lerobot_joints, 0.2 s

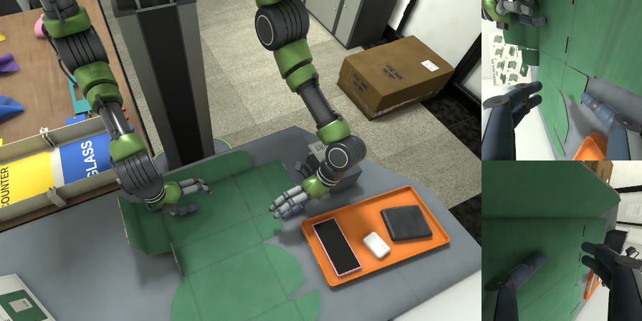R joints -10 2 78 5 -73 -92, 459 -44 38, -4 71 -70, -20 68 70, 53, tips 0 -32 144, 12 38 146, -12 38 146. L joints 11 23 43 23 -69 -101, 577 157 45, 14 -86 -48, -7 48 -88, 59, tips 0 38 145, 12 -38 147, -12 -38 147. Torso joints 823. Base. Camera 861 -61 821, -52 18 -84, 34 94 0
{"right_j1.pos": -9.9, "right_j2.pos": 2.2, "right_j3.pos": 77.5, "right_j4.pos": 5.3, "right_j5.pos": -73.5, "right_j6.pos": -91.6, "right_grip.pos": 42, "right_thumb_x.pos": 0.0, "right_thumb_y.pos": -32.1, "right_thumb_z.pos": 143.9, "right_index_x.pos": 11.5, "right_index_y.pos": 37.8, "right_index_z.pos": 146.4, "right_middle_x.pos": -11.5, "right_middle_y.pos": 37.8, "right_middle_z.pos": 146.4, "left_j1.pos": 11.3, "left_j2.pos": 23.3, "left_j3.pos": 43.0, "left_j4.pos": 22.7, "left_j5.pos": -68.7, "left_j6.pos": -100.9, "left_grip.pos": 47, "left_thumb_x.pos": 0.0, "left_thumb_y.pos": 38.2, "left_thumb_z.pos": 145.2, "left_index_x.pos": 11.5, "left_index_y.pos": -37.8, "left_index_z.pos": 146.8, "left_middle_x.pos": -11.5, "left_middle_y.pos": -37.8, "left_middle_z.pos": 146.8, "t1.pos": 823.3, "forward.pos": 0.0, "left.pos": 0.0, "turn_left.pos": 0.0}

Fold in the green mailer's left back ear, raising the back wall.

{"right_j1.pos": -9.6, "right_j2.pos": 2.6, "right_j3.pos": 75.1, "right_j4.pos": 6.0, "right_j5.pos": -71.7, "right_j6.pos": -92.3, "right_grip.pos": 73, "right_thumb_x.pos": 0.0, "right_thumb_y.pos": -71.3, "right_thumb_z.pos": 141.1, "right_index_x.pos": 11.5, "right_index_y.pos": 38.1, "right_index_z.pos": 146.4, "right_middle_x.pos": -11.5, "right_middle_y.pos": 38.1, "right_middle_z.pos": 146.4, "left_j1.pos": 10.0, "left_j2.pos": 23.8, "left_j3.pos": 42.0, "left_j4.pos": 22.7, "left_j5.pos": -67.7, "left_j6.pos": -99.9, "left_grip.pos": 48, "left_thumb_x.pos": 0.0, "left_thumb_y.pos": 39.0, "left_thumb_z.pos": 145.3, "left_index_x.pos": 11.5, "left_index_y.pos": -38.1, "left_index_z.pos": 146.8, "left_middle_x.pos": -11.5, "left_middle_y.pos": -38.1, "left_middle_z.pos": 146.8, "t1.pos": 822.1, "forward.pos": -0.1, "left.pos": -0.2, "turn_left.pos": 0.0}
